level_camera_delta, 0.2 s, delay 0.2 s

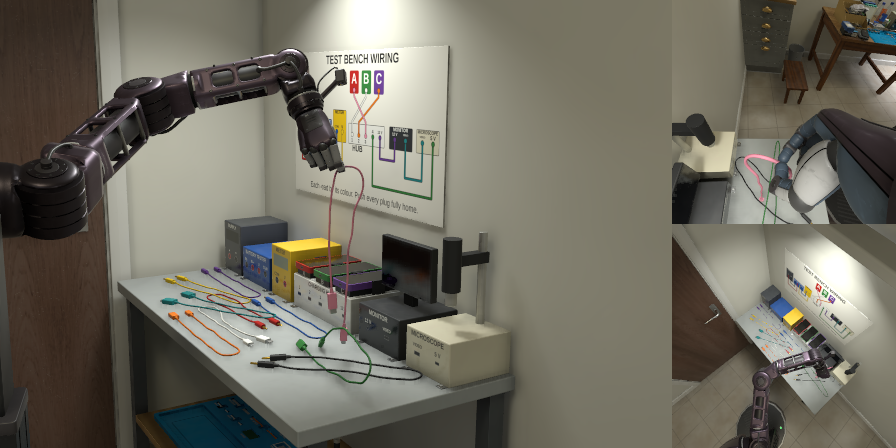R 10 164 1344, 41 88 25, 8 25 -97, 0, tips 15 32 90, 16 44 92, 5 37 54, -8 36 49, -18 35 44. Base. Camera 523, 0 19 98, 100 0 0

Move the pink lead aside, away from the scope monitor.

R500499500505511499501t500504498i501496497m500500500r500500500l500500500 B500500500
